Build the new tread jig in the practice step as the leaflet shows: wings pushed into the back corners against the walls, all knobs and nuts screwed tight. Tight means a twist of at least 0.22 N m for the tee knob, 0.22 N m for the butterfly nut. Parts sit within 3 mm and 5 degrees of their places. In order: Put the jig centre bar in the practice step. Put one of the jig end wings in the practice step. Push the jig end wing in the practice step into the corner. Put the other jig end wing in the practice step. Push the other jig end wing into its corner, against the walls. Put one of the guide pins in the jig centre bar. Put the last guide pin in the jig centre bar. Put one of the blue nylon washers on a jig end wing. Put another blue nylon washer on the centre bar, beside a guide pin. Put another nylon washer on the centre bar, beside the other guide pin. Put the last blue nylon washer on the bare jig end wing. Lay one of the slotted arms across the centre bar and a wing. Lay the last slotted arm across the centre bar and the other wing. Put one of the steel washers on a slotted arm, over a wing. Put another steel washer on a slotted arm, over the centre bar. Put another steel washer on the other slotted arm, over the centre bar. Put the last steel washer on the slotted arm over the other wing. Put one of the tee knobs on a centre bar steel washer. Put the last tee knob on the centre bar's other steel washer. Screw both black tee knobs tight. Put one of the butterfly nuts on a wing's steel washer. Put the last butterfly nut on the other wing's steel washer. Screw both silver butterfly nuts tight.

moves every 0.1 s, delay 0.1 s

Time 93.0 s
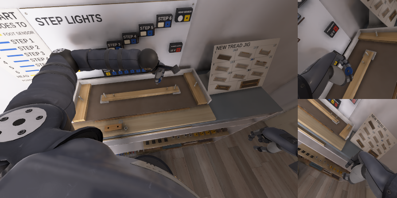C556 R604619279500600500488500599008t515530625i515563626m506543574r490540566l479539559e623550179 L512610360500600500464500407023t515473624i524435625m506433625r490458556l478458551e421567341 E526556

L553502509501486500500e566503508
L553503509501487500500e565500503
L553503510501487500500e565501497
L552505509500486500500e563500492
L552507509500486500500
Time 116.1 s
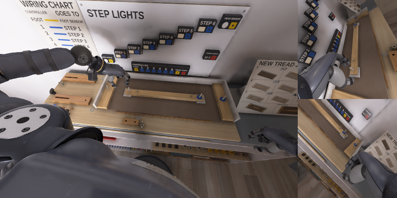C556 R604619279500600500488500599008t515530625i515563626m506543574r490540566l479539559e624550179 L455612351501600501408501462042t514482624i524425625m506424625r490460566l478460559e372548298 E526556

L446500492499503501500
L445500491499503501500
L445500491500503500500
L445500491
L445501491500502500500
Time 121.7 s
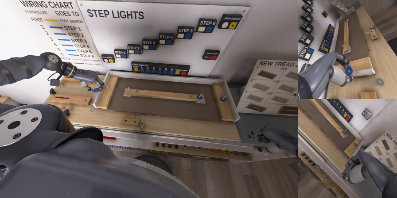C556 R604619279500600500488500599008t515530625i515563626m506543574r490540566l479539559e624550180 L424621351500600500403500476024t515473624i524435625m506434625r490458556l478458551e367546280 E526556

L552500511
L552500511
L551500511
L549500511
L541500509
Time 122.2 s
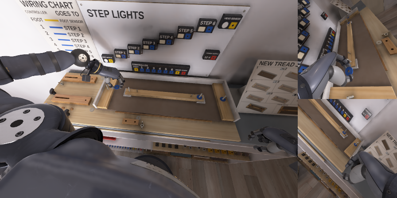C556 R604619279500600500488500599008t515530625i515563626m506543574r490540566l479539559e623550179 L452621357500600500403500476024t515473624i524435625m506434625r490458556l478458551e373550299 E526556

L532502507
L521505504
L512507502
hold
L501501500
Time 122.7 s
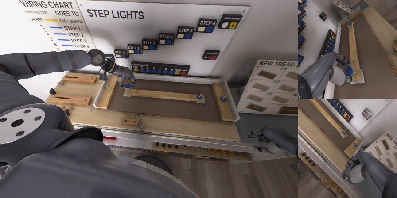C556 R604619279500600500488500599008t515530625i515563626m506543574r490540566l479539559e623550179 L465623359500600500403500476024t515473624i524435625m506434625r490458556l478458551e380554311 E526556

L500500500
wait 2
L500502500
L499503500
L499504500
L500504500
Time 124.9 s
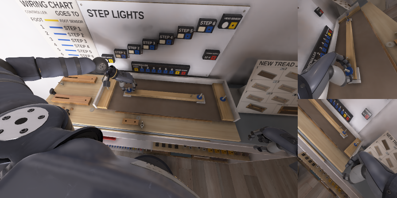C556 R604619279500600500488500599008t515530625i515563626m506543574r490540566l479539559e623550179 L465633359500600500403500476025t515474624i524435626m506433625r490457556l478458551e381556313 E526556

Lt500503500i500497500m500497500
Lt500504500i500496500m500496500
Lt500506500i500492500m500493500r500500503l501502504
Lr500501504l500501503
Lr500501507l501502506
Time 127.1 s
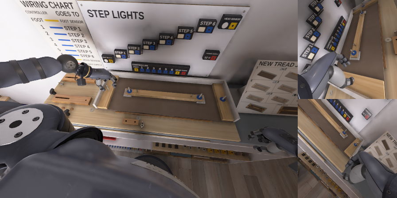C556 R604620279500600500488500599008t515530625i515563626m506543574r490540566l479539559e624550180 L436621354500600500416500446042t515482624i524425625m506425625r490459566l479461559e368547287 E526556

L447500490500483500500
L447500490499483500500
L447500490499483500500
L447500491500483501500e500497465
L447501491500484501500e501499468
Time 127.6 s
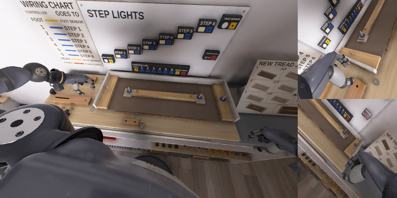C556 R604620279500600500488500599008t515530625i515563626m506543574r490540566l479539559e624550180 L407621349501600500438500422042t515482624i524425625m506425625r490459566l479461559e366541265 E526556

L447501491500484500500
L447501490500483500500
L447502490500483500500
L447503490500483501500
L447504491500483501500
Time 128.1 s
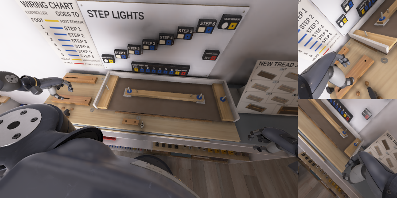C556 R604620279500600500488500599008t515530625i515563626m506543574r490540566l479539559e624550180 L378622343501600500465501406042t515482624i524425625m506425625r490459566l479461559e367541250 E526556

L448505491500483500500
L448507491500483500500
L449510490499484501500
L452512491500485501500
L462515493500488500500
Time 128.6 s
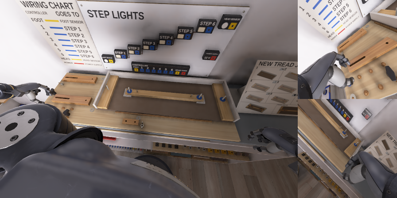C556 R604620279500600500488500599008t515530625i515563626m506543574r490540566l479539559e624550180 L350626338500600500495500400042t515482624i524425625m506425625r490459566l479461559e368544245 E526556

L474517496500491500500
L486516498500495501500
L494514499
L499508500
L500503500
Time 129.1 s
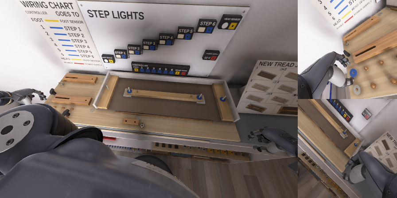C556 R604620279500600500488500599008t515530625i515563626m506543574r490540566l479539559e624550180 L340634336500600500507500400042t515482624i524425625m506425625r490459566l479461559e367549247 E526556

hold
hold
L500504499
L500509499
L499513500
L500514500
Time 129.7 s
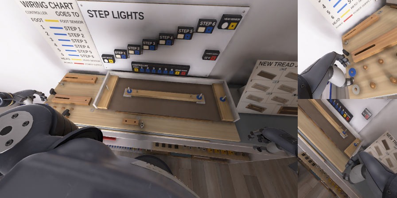C556 R604620279500600500488500599008t515530625i515563626m506543574r490540566l479539559e623550180 L340636336500600500506500400042t515482624i524425625m506425625r490459566l479461559e367551247 E526556

L500511500
L500507500t500496500i500505500m500504500
L500504500t500495500m500505500
Lt500495500i500506500m500505500
Lt500496500i500506500m500505500
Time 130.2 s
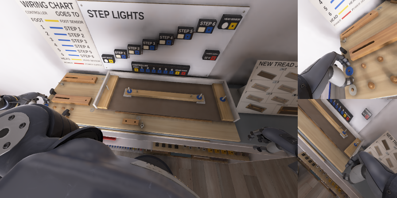C556 R604620279500600500488500599008t515530625i515563626m506543574r490540566l479539559e624550180 L340642336500600500506500400036t515479624i524428626m506428625r490459566l479461559e367554249 E526556

L500500500t500496500i500506500m500505500
Lt500496500i500506500m500505500
Lt500496500i500506500m500505500
Lt500499500i499502500m500501500
Lt500495499i499503499m500502499
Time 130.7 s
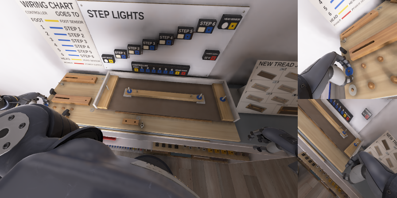C556 R604620279500600500488500599008t515530625i515563626m506543574r490540566l479539559e624550180 L340642336500600500506500400025t515475625i525436626m506434626r490459566l479461559e367555249 E526556

L500499500t501490497i499504498m500504498r500500497l500500498
L501493500t501487497i499506498m500505498
L502485500t501489497l501500497
L509478502t501488497i499507498m500506498r500500497
L518474505l501499497
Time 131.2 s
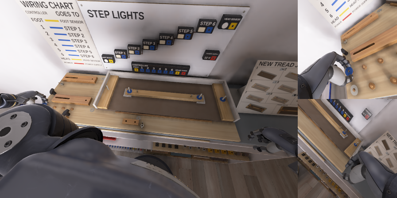C556 R604620279500600500488500599008t515530625i515563626m506543574r490540566l479539559e624550180 L341637336500600500506500400024t515474624i524436625m506434625r490459563l479461557e367552248 E526556

L532475510500502500500r500500497
L543478513500503500500
L549483515500503500500r499500497l500500498
L550488515500502500500
L547493514500502499500e507463534
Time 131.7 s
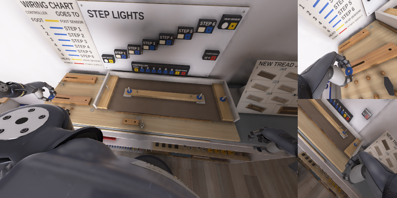C556 R604620279500600500488500599008t515530625i515563626m506543574r490540566l479539559e624550180 L361626342499600500503500400023t515473624i524436625m507434625r490460559l479460553e368534252 E526556

L542497512500502499500r500499498l500499498e506478526
L541497511500502499500e500500510
L546497512500503499500e494520499
L550497515500503499500
L551498516500503500500r500498499l500499499
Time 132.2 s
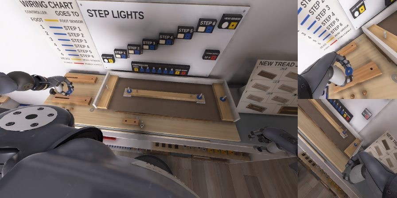C556 R604619279500600500488500599008t515530625i515563626m506543574r490540566l479539559e624550180 L385623349500600500498500400023t515473624i524436625m507434625r490459557l479459551e369526262 E526556

L552499516500503500500
L553499516500502500500
L553500515500502500500
L551500515500503500500
L548500514500503500500
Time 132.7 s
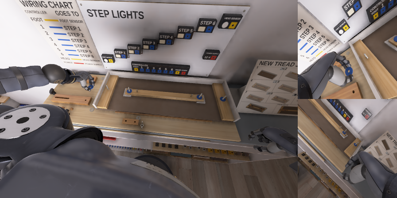C556 R604619279500600500488500599008t515530625i515563626m506543574r490540566l479539559e623550179 L414622358500600500493500400023t515473624i524436625m507434625r490457556l478458550e366539274 E526556

L540500512500503500500
L531500509
L521501506
L513502503
L505502501
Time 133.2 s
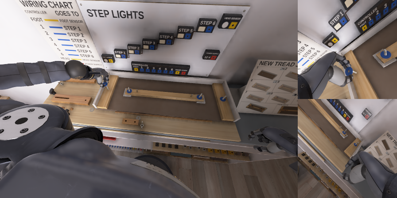C556 R604619279500600500488500599008t515530625i515563626m506543574r490540566l479539559e623550179 L431623363500600500490500401023t515473624i524436625m507434625r490457556l478458550e369546290 E526556

L501501500500501500500
hold
hold
L500502499
L500504499
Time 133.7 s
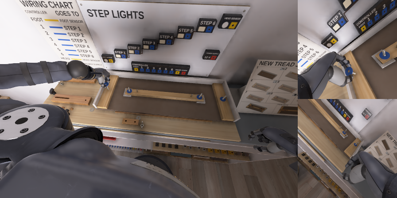C556 R604619279500600500488500599008t515530625i515563626m506543574r490540566l479539559e623550179 L432623363500600500489500401023t515473624i524436625m507434625r490457556l478458550e370546291 E526556

L500505499
L500504500
L500503500
L500503500
hold
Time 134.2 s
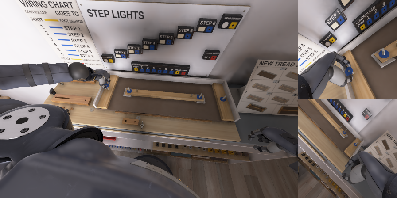C556 R604619279500600500488500599008t515530625i515563626m506543574r490540566l479539559e623550179 L432625363500600500489500401023t515473624i524436625m507434625r490457556l478458550e370547292 E526556

hold
hold
L500506500
L500512500
L500515500
L500515500
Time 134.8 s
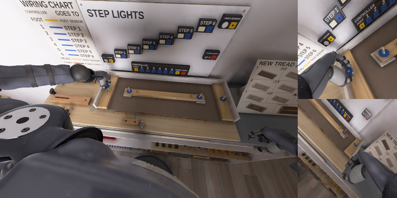C556 R604619279500600500488500599008t515530625i515563626m506543574r490540566l479539559e623550180 L432628363500600500489500401023t515473624i524436625m507434625r490457556l478458550e370547293 E526556

L500510500
L500505500t500492498i499505499m499505498
Lt500497500i500502500m500502500
Lt500501500i500499500m500499500
Lt500502500i500497500m501497500
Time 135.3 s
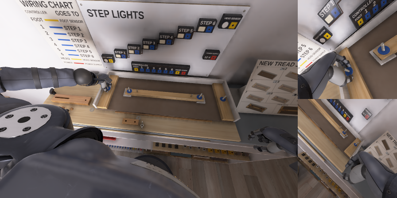C556 R604619279500600500488500599008t515530625i515563626m506543574r490540566l479539559e623550179 L432633363500600500489500401024t515474624i524436626m506434625r490457556l478458550e371548295 E526556

Lt500503500i500496500m500496500
Lt500504500i500496500m500495500
Lt500507500i500490500m500493500r500502504l500502503
Lt500505500i499490500m500494500l500501503
Li499494500r500502507l501502506
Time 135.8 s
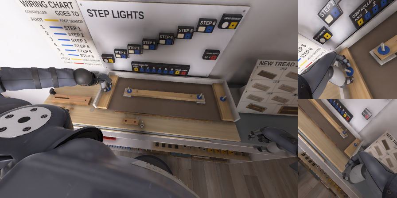C556 R604619279500600500488500599008t515530625i515563626m506543574r490540566l479539559e623550179 L432633363500600500489500401035t515479624i524430626m507428625r490457556l478459551e371548295 E526556

Li500499500l500501503
Li500501500
Lr500500502l500500502
Lr500500502
hold
Lr500500502l500500502
hold
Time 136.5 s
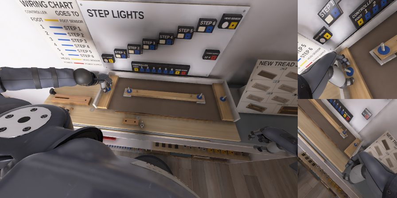C556 R604619279500600500488500599008t515530625i515563626m506543574r490540566l479539559e623550179 L432633363500600500489500401043t515482624i524424626m507425625r490460565l478460558e371548295 E526556

Re500499500 Le499504498
Ll501500501
Re500499500 Le499507497
hold
Re500499500 Le499508496
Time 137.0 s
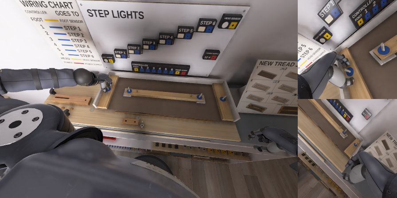C556 R604619279500600500488500599008t515530625i515563626m506543574r490540566l479539559e623549180 L432633363500600500489500401043t515482624i524425626m507425625r490460566l479461560e371550294 E526556

hold
Re500499500 Le499509495
hold
Re500499500 Le499510495
Le499512494
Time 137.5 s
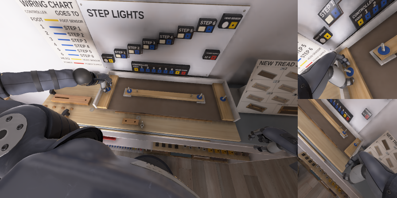C556 R604619279500600500488500599008t515530625i515563626m506543574r490540566l479539559e624549180 L432633363500600500489500401043t515482624i524425626m507424625r490460566l479461560e370553292 E526556

Le499512494
Le499511494
Re501503499 Le500515492
Le500517492
Le501517493
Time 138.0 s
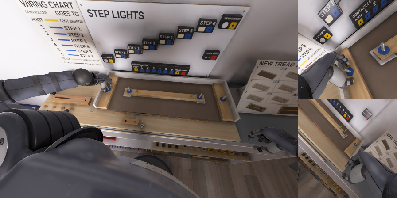C556 R604619279500600500488500599008t515530625i515563626m506543574r490540566l479539559e624549180 L432633363500600500489500401043t515482624i524425626m507425625r490460566l479461560e369560289 E526556

hold
L500500500
hold
hold
L500489500t500505500i500495500m500495500
L498479499t500509500i500490500m500490500e497495494
